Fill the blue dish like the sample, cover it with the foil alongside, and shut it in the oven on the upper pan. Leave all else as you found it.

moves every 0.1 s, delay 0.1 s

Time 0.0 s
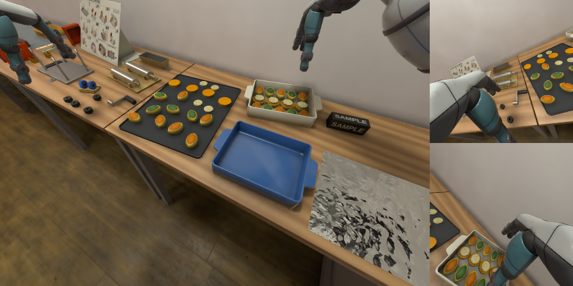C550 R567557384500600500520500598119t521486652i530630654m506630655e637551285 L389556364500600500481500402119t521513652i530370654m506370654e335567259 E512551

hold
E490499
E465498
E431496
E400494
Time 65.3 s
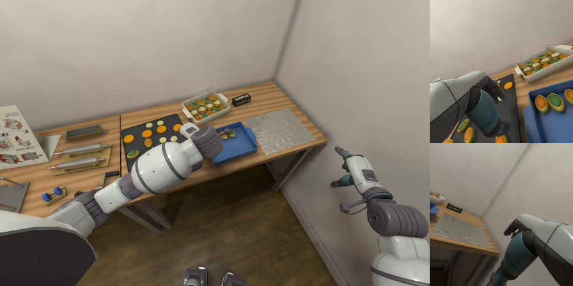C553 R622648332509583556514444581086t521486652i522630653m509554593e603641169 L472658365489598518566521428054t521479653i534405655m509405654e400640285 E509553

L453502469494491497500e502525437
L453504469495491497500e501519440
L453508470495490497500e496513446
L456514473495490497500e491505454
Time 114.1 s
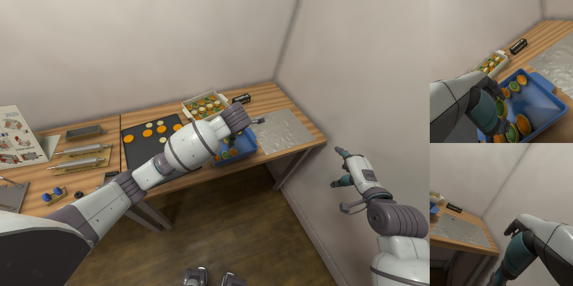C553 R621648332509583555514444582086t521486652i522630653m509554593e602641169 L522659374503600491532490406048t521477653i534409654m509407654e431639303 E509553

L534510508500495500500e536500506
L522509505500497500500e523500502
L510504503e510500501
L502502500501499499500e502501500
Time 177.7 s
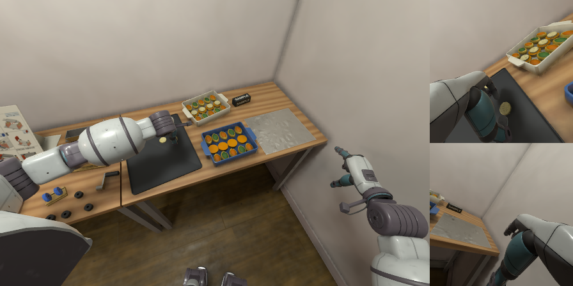C553 R622648332509583556514444581086t521486652i522630653m509554593e603641169 L446674388500600500538500407028t524475634i524408635m509446593e365604293 E509553

L498513505
L500514502
L500513500
L500513500
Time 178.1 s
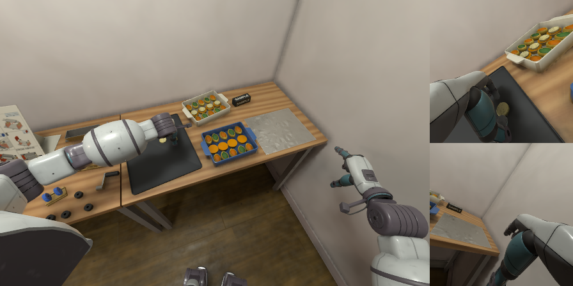C553 R622648332509583556514444581086t521486652i522630653m509554593e603641169 L445680389500600500538500407028t524475633i524408635m509446593e366607293 E509553

L500512500
L500508500
hold
L500502499
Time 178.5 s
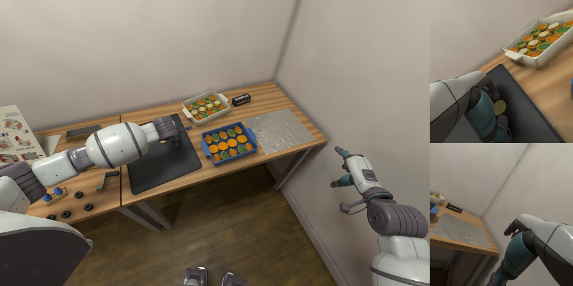C553 R622647332509583556514444581086t521486652i522630653m509554593e603641169 L445683390500600500538500407028t524475633i525408635m509446593e367608293 E509553

hold
Lt500498500i500501501
Lt500495500i500505501
hold
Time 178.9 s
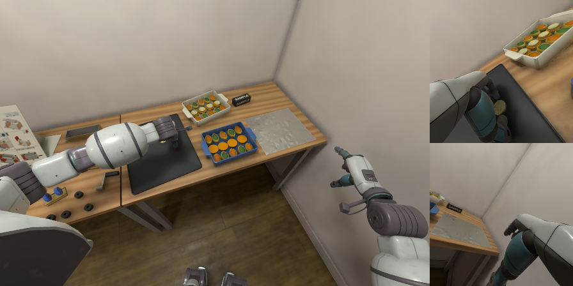C553 R622648332509583556514444581086t521486652i522630653m509554593e603641169 L445683390500600500538500407027t524474633i525409635m509446593e367608292 E509553

Lt500496500i500505500
Li500505500
Lt500498500i500505500
Lt500498500i500504501
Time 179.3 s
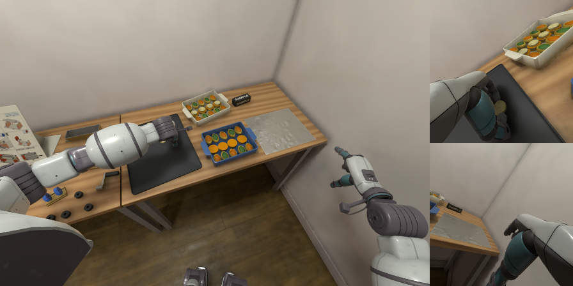C553 R622648332509583556514444581086t521486652i522630653m509554593e603641169 L445683390500600500538500407019t524470633i525415635m509446593e367608292 E509553

Lt500501499i500500501
Lt500499499i500501499m500500497
Li500502499m500501496
L500500500t500497499i500503499m500501496
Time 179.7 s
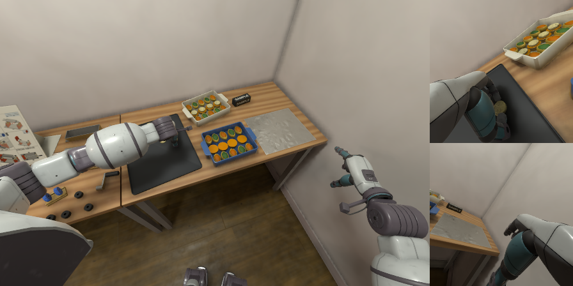C553 R622648332509583556514444581086t521486652i522630653m509554593e603641169 L445683390500600500538500407018t524470633i526416634m509446591e367608292 E509553

L500490500m500500496e497493503
L500478500i500503500m500500496e494489504
L501465499m500500496e493486505
L506461497t500499500m500500497
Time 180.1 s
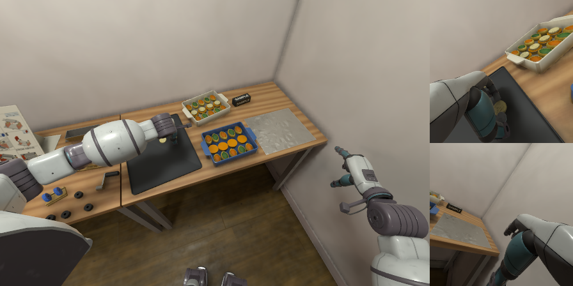C553 R622647332509583556514444581086t521486652i522630653m509554593e603641169 L446677389500600500538500407016t524468633i525416635m509447586e366606293 E509553

L517464494m500499498
L530473489m500499500
L542486486
L548495484e528517517
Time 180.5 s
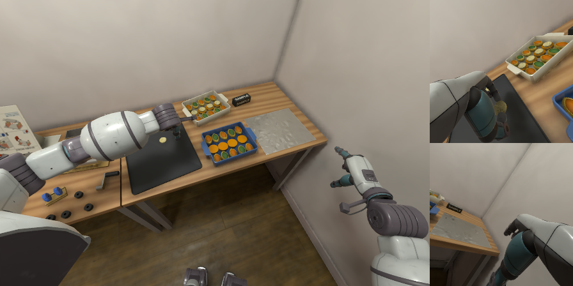C553 R622647332509583556514444581086t521486652i522630653m509554593e603641169 L454664386500600500538500407017t524468633i525417635m509446584e367604296 E509553

L551501483t501497499i501504499m500500499e532519517
L550500484t500498499e534519516
L550501483i500503499m500499500e536520515
L549502482i500503499m500500501e537520514
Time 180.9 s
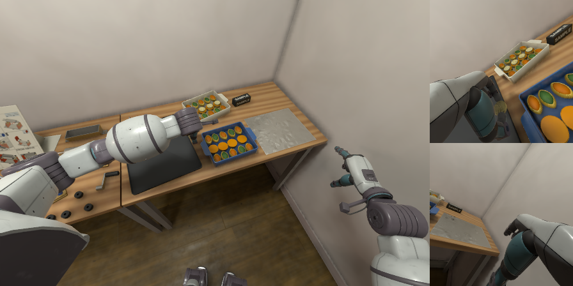C553 R622647332509583556514444581086t521486652i522630653m509554593e603641169 L475663380500600500538500407017t524468633i526417635m509446583e380612303 E509553

L547506483e537520511
L543508486e535518509
L533510489e528514505
L522509492e519509503
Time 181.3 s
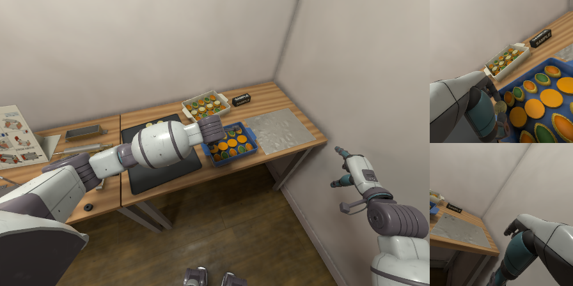C553 R621647332509583556514444581086t521486652i522630653m509554593e603641169 L494666373500600500538500407017t524468633i526417635m509446584e395620308 E509553

L511505496
hold
hold
hold
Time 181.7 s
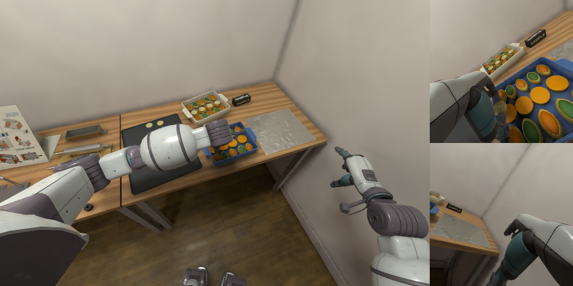C553 R622647332509583556514444581086t521486652i522630653m509554593e603641169 L498668371500600500538500407017t524468633i526417635m509446584e400622309 E509553

L500507501
L500514501
L500517500
L500515500
